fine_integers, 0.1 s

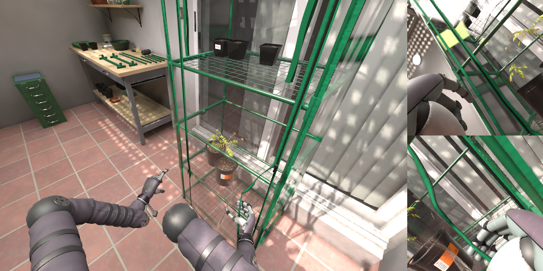R 538 -144 572, 87 46 -17, 47 -88 0, 54, tips 15 0 140, 21 69 141, 4 69 140, -12 68 136, -27 70 121. L 703 228 547, 79 -36 -50, -46 21 -87, 82, tips 15 25 137, 15 -109 140, 7 -35 79, -9 -33 70, -22 -32 63. Camera 60 3 1356, 80 1 -60, 1 -100 0
53755,-14412,57165,-21282,-5267,-17918,5385,1535,-1,13969,2053,6875,14052,420,6895,14050,-1233,6829,13567,-2718,7016,12065,70338,22763,54697,-12600,19646,-11299,8215,1503,2494,13718,1511,-10901,14039,657,-3539,7946,-878,-3255,7034,-2238,-3202,6263

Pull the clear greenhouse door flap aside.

53742,-14703,57107,-21404,-4931,-18036,4972,1536,25,13965,2053,6375,14052,420,6395,14050,-1233,6329,13567,-2718,6516,12065,70336,22764,54701,-12599,19645,-11300,8160,1513,2451,13697,1517,-10920,14035,659,-3539,7956,-876,-3254,7043,-2240,-3200,6271
